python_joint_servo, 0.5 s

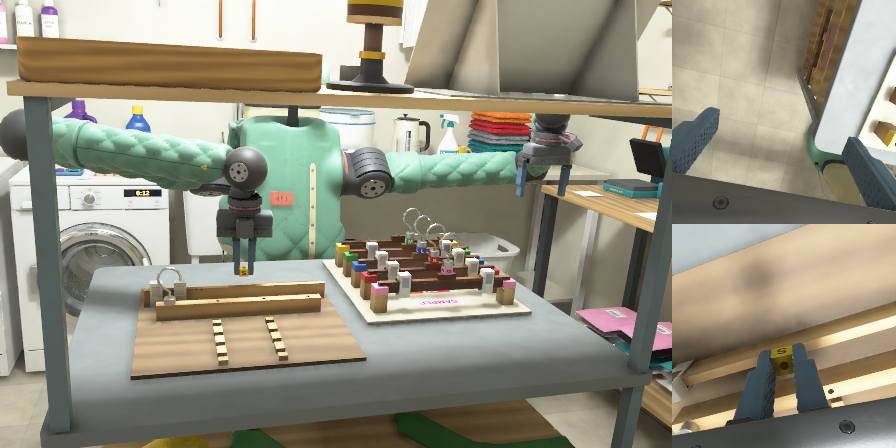R joints 115 52 -106 120 104 -86 -110, 654 -207 79, 0 0 -100, 9 100 0, 17. L joints 145 88 -116 118 106 -114 33, 516 565 207, 0 0 -100, 0 -100 0, 110. Torso joints 482. Base. Camera 1830 -345 500, -93 26 -26, 26 97 5
right.servo_j([2.001, 0.906, -1.844, 2.088, 1.823, -1.502, -1.913])
right.gripper.move(0.017)
left.servo_j([2.530, 1.537, -2.024, 2.068, 1.850, -1.994, 0.584])
left.gripper.move(0.110)
torso.move(0.482)
base.move(0.000, 0.000, 0.000)

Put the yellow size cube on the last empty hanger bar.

right.servo_j([2.016, 0.727, -1.792, 2.152, 1.883, -1.461, -1.707])
right.gripper.move(0.000)
left.servo_j([2.531, 1.537, -2.023, 2.069, 1.851, -1.994, 0.585])
